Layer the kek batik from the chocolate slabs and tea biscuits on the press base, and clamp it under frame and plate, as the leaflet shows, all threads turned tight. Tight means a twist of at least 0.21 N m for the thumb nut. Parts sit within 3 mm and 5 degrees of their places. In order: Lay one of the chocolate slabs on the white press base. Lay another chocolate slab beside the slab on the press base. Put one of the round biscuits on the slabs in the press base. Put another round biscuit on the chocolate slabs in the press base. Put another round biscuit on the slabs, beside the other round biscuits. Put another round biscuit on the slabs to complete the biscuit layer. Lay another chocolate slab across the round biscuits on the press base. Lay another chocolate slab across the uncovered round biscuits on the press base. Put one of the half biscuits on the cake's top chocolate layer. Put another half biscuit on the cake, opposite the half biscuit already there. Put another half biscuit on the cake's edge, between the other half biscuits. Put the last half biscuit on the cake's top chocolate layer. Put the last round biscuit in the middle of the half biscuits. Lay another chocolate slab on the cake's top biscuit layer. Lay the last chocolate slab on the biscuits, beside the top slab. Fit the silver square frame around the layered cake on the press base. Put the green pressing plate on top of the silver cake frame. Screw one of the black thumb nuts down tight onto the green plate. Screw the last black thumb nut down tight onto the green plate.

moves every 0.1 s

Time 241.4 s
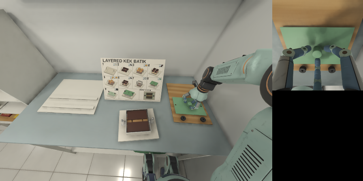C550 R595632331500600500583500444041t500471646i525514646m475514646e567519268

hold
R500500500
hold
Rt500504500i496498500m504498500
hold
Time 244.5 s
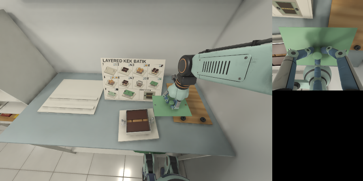C550 R549608316501600501587499451022t500481646i516509646m483510646e555507239

R437500478499497501500
R437500478500497501500
R438500479500497501500
R441501480499498502500
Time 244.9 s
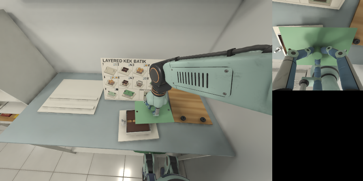C550 R522608307502600501589499455022t500481646i516509646m483510646e555507238

R445504481499498502500
R460511486
R477516492500499501500
R490513497
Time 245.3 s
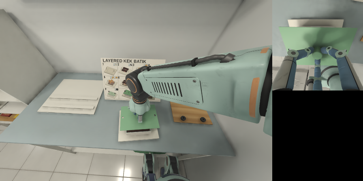C550 R505612301501600501590499457022t500481646i516509646m483510646e552508242

hold
hold
hold
hold
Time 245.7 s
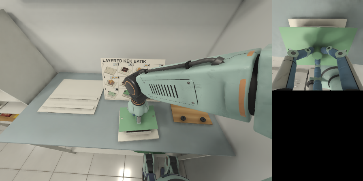C550 R504614301500600501590500457022t500481646i516509646m483510646e551508243

hold
hold
R500500499499500501500
R501500499498500502500
R501502500
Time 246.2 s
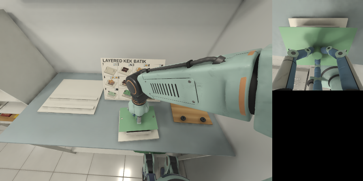C550 R504614301498600499590501457022t500481646i516509646m483510646e552508243

R500504500499499501500
R500505500
R500505500500500500500
R500505500
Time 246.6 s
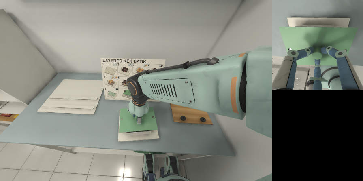C550 R504616301498600498590501457022t500481646i516509646m483510646e551508244

R500505500
R501505500
R500505500
R500505500
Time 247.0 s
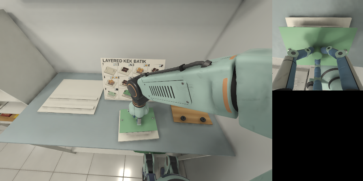C550 R504619301498600498590501457022t500481646i516509646m483510646e550508245

R500505500
R500505500
R500505500
Rt500513494i486492493m515490491
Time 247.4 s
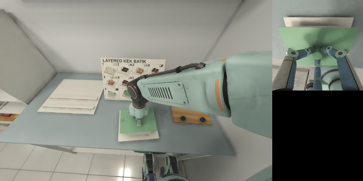C550 R504621301498600498590501457022t500481646i516509646m483510646e549509246

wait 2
R500501500t500507497i492495497m509494496
Rt500501500i499499500m501499500
Rt500498500i502501500m498501500
Rt500496500i503502500m497502500
Rt500494500i506503500m494503500
Rt500494500i506504500m494503500
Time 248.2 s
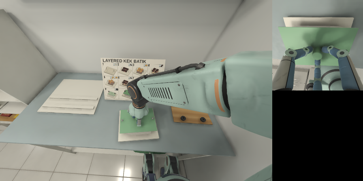C550 R504621301498600498590501457033t500475646i520512646m479512647e549509246

Rt500497500m496502500
Rt500499500i502501500
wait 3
R500499500
R501493500
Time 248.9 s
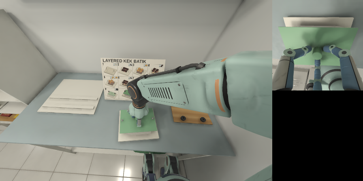C550 R504621301498600498590501457038t500473646i523513646m476513647e549509246

R502481500
R513474501500496500500
R532474503500487500500
R547481505500477500500
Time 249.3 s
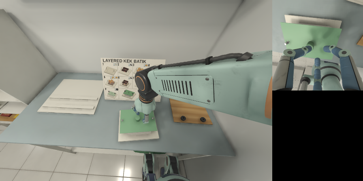C550 R511612301498600498594501465038t500473646i523513646m476513647e554507240

R554491506500468499500
R554498506501463499500
R552500506501461499500
R550500505501461499500
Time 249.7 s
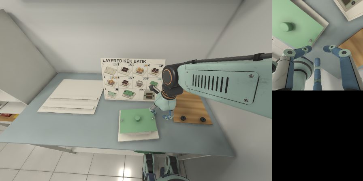C550 R537609304499600498597501523038t500473646i523513646m476513647e557506232

R549501505501461499500
R549501505501461499500
R550501505501460499500
R551502505501461499500
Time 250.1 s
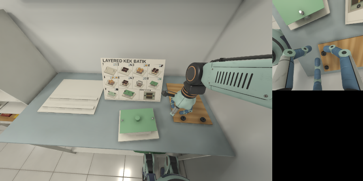C550 R558609306499600499568501573038t500473646i523513646m476513647e555505230

R553505505501461499500
R549516505501464499500
R537534504501471499500
R523544502500481499500
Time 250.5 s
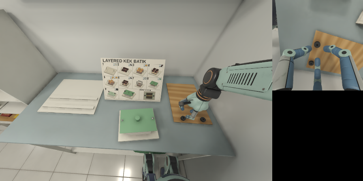C550 R576619307499600500527500596039t500473646i523513646m476513647e554507238

R510541501500491499500
R503528500
R500513499
hold
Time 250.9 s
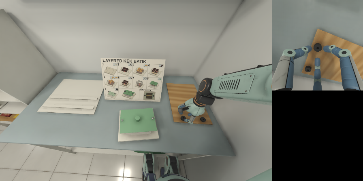C550 R577629307500600500523500597039t500473646i523513646m476513647e557509246

R500501500
hold
hold
hold
hold
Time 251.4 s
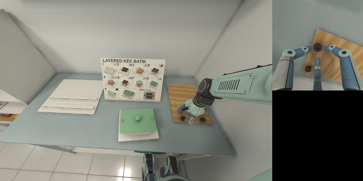C550 R577629307500600500523500597039t500473646i523513646m476513647e557509246

R499504500500495500500
R499508500500489500500
R499511500500488500500
R499512500500490500500
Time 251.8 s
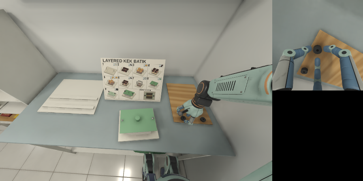C550 R577632307500600500509500600039t500473646i523513646m476513647e558509248

R499512500500494500500
R500511500
R500507500
hold
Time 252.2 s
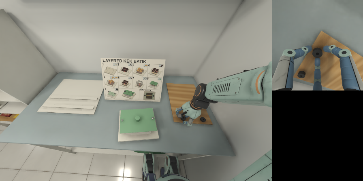C550 R577636307500600500505500600039t500473646i523513646m476513647e558511252

hold
hold
Rt500505500i497498501m505498500
hold
Rt500505500i496498500m505498500
